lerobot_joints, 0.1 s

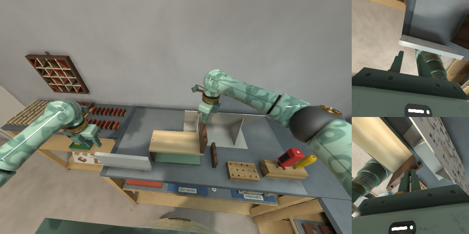R joints 77 18 -80 71 110 -109 27, 531 -98 289, 1 1 -100, 86 -50 0, 6. L joints 18 55 -17 106 101 -125 67, 386 404 237, 1 0 -100, 0 -100 0, 36. Torso joints 495. Base. Head 5 46. Camera 105 7 734, 70 6 -72, 8 -100 0
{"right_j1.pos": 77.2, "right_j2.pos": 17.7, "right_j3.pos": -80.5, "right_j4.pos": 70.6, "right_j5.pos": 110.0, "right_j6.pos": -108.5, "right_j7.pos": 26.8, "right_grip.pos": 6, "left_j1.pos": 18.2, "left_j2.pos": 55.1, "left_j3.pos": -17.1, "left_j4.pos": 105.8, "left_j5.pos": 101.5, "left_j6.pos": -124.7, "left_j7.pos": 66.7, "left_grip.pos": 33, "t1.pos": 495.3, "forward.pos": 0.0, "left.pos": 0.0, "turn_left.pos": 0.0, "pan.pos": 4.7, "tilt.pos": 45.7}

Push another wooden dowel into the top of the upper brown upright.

{"right_j1.pos": 77.2, "right_j2.pos": 17.6, "right_j3.pos": -80.5, "right_j4.pos": 70.4, "right_j5.pos": 109.9, "right_j6.pos": -108.5, "right_j7.pos": 26.7, "right_grip.pos": 16, "left_j1.pos": 18.3, "left_j2.pos": 55.1, "left_j3.pos": -17.1, "left_j4.pos": 105.8, "left_j5.pos": 101.5, "left_j6.pos": -124.8, "left_j7.pos": 66.7, "left_grip.pos": 33, "t1.pos": 495.2, "forward.pos": 0.0, "left.pos": 0.0, "turn_left.pos": 0.0, "pan.pos": 4.6, "tilt.pos": 45.7}
